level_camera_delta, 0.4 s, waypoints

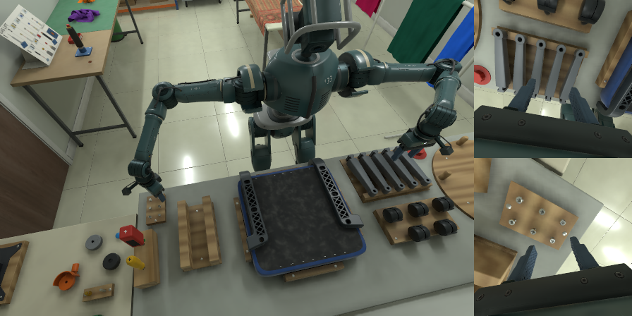R -372 904 451, 0 100 0, -78 0 63, 60. L 618 746 523, 0 100 0, -98 0 -19, 60. Base. Camera 968, -2 82 58, 100 3 0

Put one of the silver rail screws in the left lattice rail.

R500506500500500500500 L500500500 B500500500
